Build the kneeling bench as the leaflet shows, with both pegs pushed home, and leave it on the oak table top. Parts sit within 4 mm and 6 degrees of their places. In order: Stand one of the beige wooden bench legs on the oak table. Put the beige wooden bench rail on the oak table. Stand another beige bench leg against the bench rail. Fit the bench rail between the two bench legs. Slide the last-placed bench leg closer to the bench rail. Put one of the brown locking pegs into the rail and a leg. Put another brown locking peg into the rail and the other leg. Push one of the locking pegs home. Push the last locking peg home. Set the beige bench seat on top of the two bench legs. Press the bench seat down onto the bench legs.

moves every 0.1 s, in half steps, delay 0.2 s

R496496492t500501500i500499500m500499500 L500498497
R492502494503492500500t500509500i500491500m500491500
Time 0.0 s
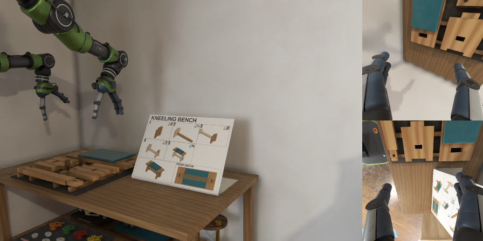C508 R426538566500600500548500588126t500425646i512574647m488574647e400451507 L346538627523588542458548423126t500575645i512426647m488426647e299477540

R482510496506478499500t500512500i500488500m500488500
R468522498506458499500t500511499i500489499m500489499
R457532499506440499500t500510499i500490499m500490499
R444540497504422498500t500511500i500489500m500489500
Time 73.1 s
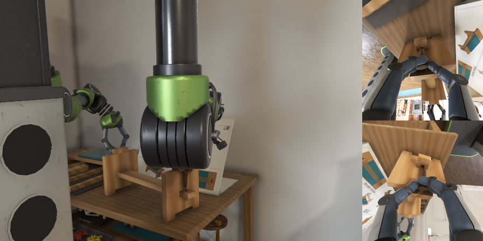C508 R507571479466592521461507408009t500483645i512499643m488518647e503526367 L438571544519595475586496550010t500519645i512501643m488483647e411520463

hold
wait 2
R497506498502508497500
R493512499504514495500
R493516499
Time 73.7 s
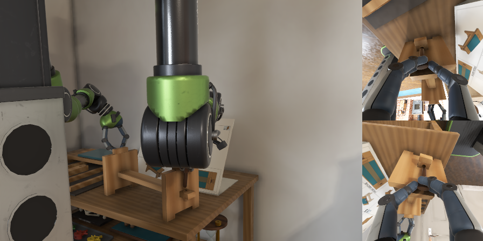C508 R507571480467592521461507408009t500482645i512499643m488518646e503526366 L438571544519595475586496550010t500519645i512501643m488483647e411520463

R496514499501508496500
R498514499
R498516499
R498522499
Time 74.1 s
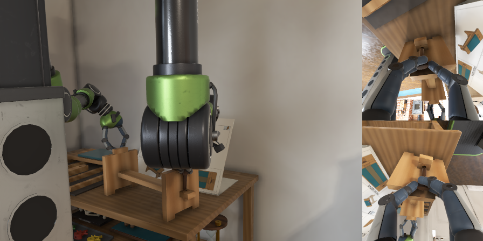C508 R507574480470592524456509411009t500482645i512499643m488518646e503525365 L438571544519595475586496550010t500519645i512501643m488483647e411520463

R498528499
R498536499
R500540497502500501500
R500538497
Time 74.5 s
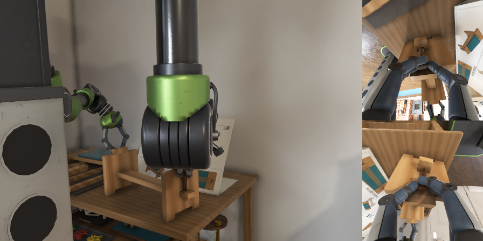C508 R506577480471593524456509411009t500482645i512499643m488518646e503525365 L438571544519595475586496550010t500519645i512501643m488483647e411520463

R500536497503500502500
R498534496m500488496
R498530496t500506498m500491497
Rt500502499m500497499
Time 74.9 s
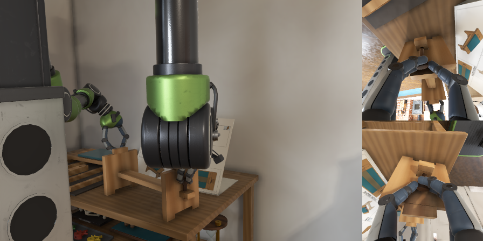C508 R506582480470592525455510411009t500482645i512499643m488518646e503525365 L438571544519595475586496550010t500519645i512501643m488483647e411520463

Rt500499500i500501500m500501500
Rt500498500i500503500m500502500
R498500499t500497500i500504500m500503500
Rt500495500i500505501m500504500
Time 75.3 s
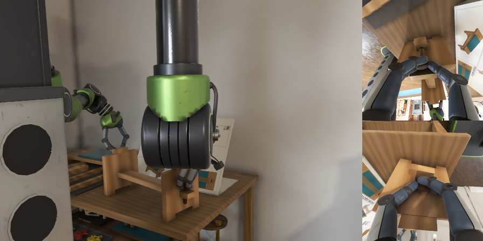C508 R506586480470592525455510411011t500482645i512500643m488520646e503525365 L438571544519595475586496550010t500519645i512501643m488483647e411520463

Rt500494500i500516502
Rt500493500i500517502m500501500
Rt500494501i500514502m500498500
Ri500508502m500498500
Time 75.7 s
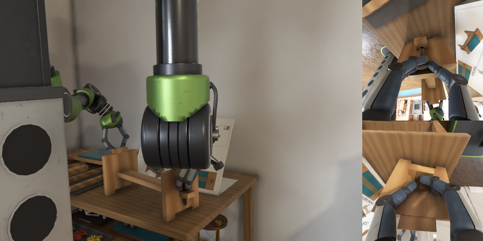C508 R506586480470592525455510411022t500477645i512510645m488523646e503525365 L438571544519595475586496550010t500519645i512501643m488483647e411520463

Rt500491501i500511502m500503500
Rt500491501i500512502
R501500498t500491501i500513502
R502500497t500492500i500512501
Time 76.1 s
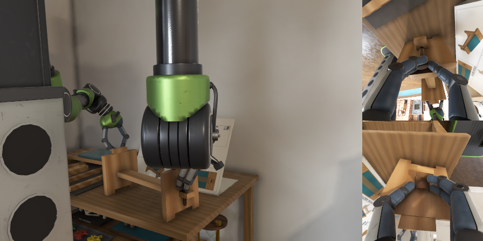C508 R506586480470592525455510411031t500473645i512519645m488523647e503525365 L438571544519595475586496550010t500519645i512501643m488483647e411520463

R504502495i500511501
R507502491t500495500i500509501
R511500486t500498500i500498500
R511498486t500500501i500494500
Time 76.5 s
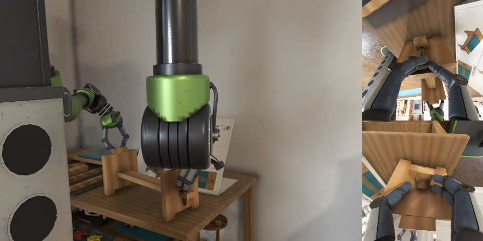C508 R507586479470592525455510411045t500466645i512531647m488526647e503525365 L438571544519595475586496550010t500519645i512501643m488483647e411520463

Rt500503500
Rt500507500
Rt500507500
hold
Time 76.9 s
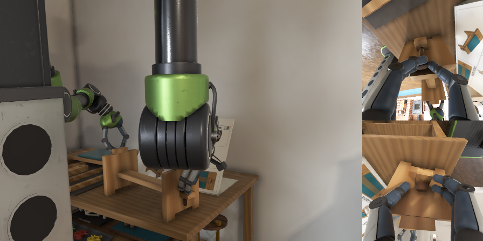C508 R508586478470592525456510411043t500467646i512527647m488526647e503525363 L438571544519595475586496550010t500519645i512501643m488483647e411520463

hold
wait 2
L502502494502504497500
L502506491504508495500
L503510490504508495500
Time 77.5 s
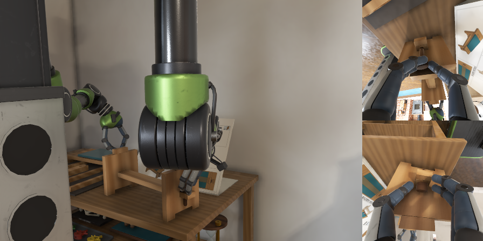C508 R508586478470592525456510411036t500473646i512526647m488526647e503525363 L438571544519595475586496550010t500519645i512501643m488483647e411520463

L503510492
L502512494503502500500
L501514496
L501522496
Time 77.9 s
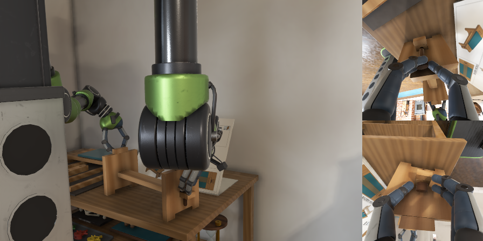C508 R508586478470592525456510411036t500473646i512526647m488526647e503525363 L438573543520595476588494547010t500519645i512501643m488483647e411520462

L501528496
L501536498
L501538498498500499500
L500538497
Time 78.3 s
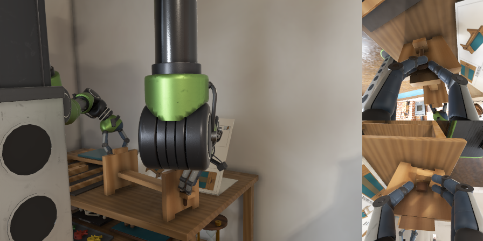C508 R508586478470592525456510411036t500473646i512526647m488526647e503525363 L438577543519595477588493547009t500519645i512501643m488483647e411521461

L498538496498500499500t500493498m500510497
L498534496t500492497m500511496
L498526496t500493498m500508497
L500512497t500501500m500499500
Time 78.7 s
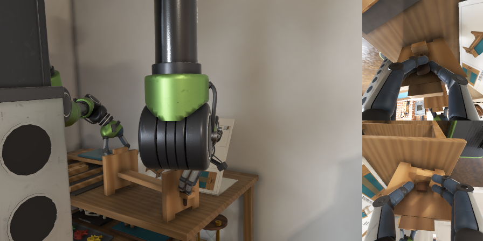C508 R508586478470592525455510411036t500473646i512526647m488526647e503525363 L439581543520595476588493547009t500519645i512502642m488483647e411520463

Lt500506502i500499500m500493502
Lt500507501i500498500m500492502
Lt500507501i500496500m500492501
Lt500507501i500495501m500493501
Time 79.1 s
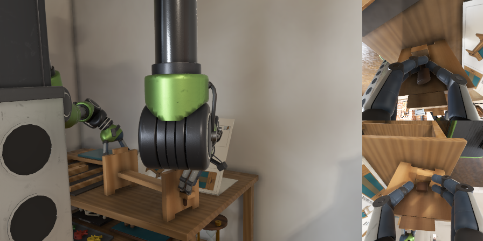C508 R508586478470592525456510411036t500473646i512526647m488526647e503525363 L438585543520595476588493547006t500517645i512502642m488486646e411520463

Lt500508501i500483503m500496501
Lt500507500i500482503m500498500
Lt500506500i500485503
Li500491502
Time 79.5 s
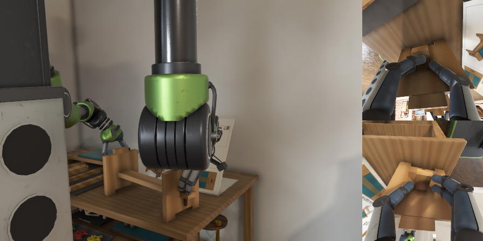C508 R508586478470592525456510411036t500473646i512526647m488526647e503525363 L438585543520595476588493547022t500524645i512491644m488478647e411520463

Lt500508500i500491501m500496500
Lt500508500
L498498499i500495500
L497498500t500505501
